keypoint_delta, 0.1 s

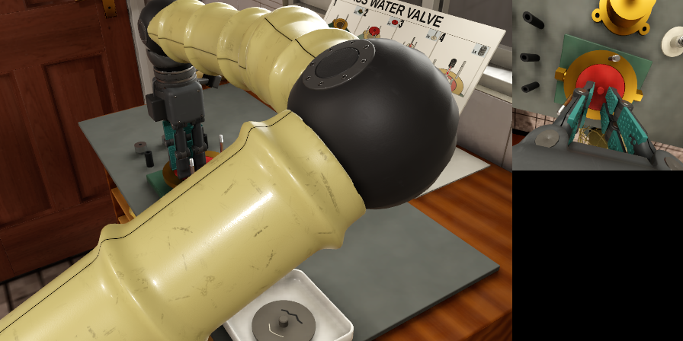R -138 447 746, 0 100 0, 49 0 -87, 22. Camera 1405, -2 53 85, 100 5 0

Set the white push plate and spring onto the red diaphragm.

R500500500503500496499500504
